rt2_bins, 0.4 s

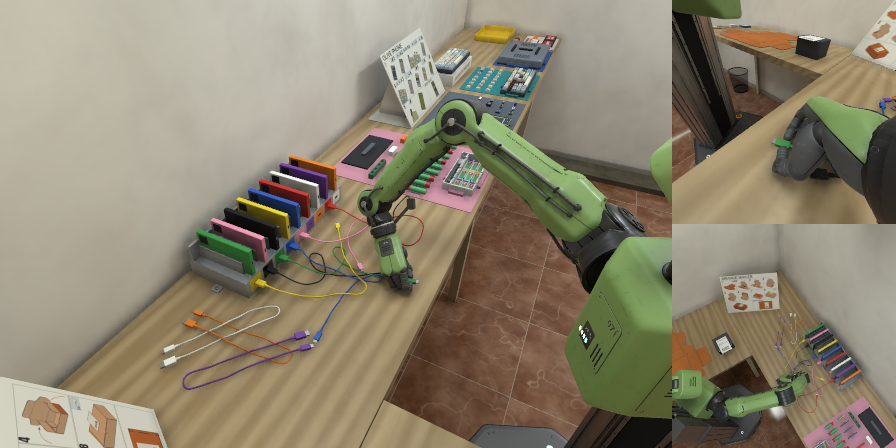R 371 -318 -5, -45 3 -89, 6 100 0, 3, tips 19 34 106, 18 61 107, 7 43 74, -10 41 66. Base. Camera 486 433 789, 7 -77 -63, -100 -7 -2

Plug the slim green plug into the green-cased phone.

0 128 128 128 128 128 128 255 131 143 120 131 115 120 128 128 124 128 128 124 128 128 128
